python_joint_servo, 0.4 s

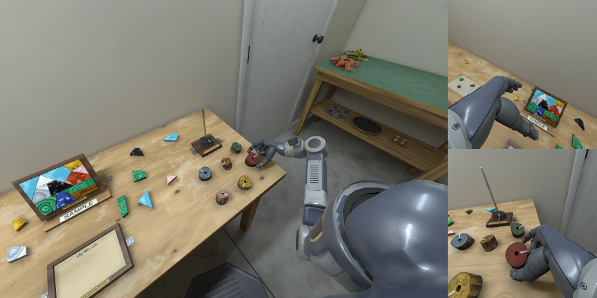R joints 64 23 -27 85 68 -87 -14, 474 -311 846, 6 72 -69, 100 0 8, 45, tips 15 6 124, 15 87 125, 6 44 74, -10 40 66, -21 39 60. L joints 98 45 -32 130 62 -97 65, 361 421 1086, 66 -38 -64, -50 -87 0, 96, tips 15 12 123, 21 -106 124, 4 -106 125, -13 -107 122, -28 -104 102. Torso joints 535. Base. Head -21 48. Camera 106 -28 1395, 62 -24 -74, -36 -93 0
right.servo_j([1.119, 0.404, -0.476, 1.476, 1.189, -1.523, -0.250])
right.gripper.move(0.045)
right.move_thumb(0.015, 0.006, 0.124)
right.move_index(0.015, 0.087, 0.125)
right.move_middle(0.006, 0.044, 0.074)
right.move_ring(-0.010, 0.040, 0.066)
right.move_little(-0.021, 0.039, 0.060)
left.servo_j([1.706, 0.781, -0.553, 2.269, 1.082, -1.699, 1.143])
left.gripper.move(0.096)
left.move_thumb(0.015, 0.012, 0.123)
left.move_index(0.021, -0.106, 0.124)
left.move_middle(0.004, -0.106, 0.125)
left.move_ring(-0.013, -0.107, 0.122)
left.move_little(-0.028, -0.104, 0.102)
torso.move(0.535)
base.move(0.000, 0.000, 0.000)
head.move(-0.370, 0.836)

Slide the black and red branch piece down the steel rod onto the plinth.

right.servo_j([1.114, 0.384, -0.480, 1.475, 1.180, -1.507, -0.263])
right.gripper.move(0.042)
right.move_thumb(0.015, 0.007, 0.124)
right.move_index(0.015, 0.086, 0.125)
right.move_middle(0.006, 0.044, 0.075)
right.move_ring(-0.010, 0.041, 0.065)
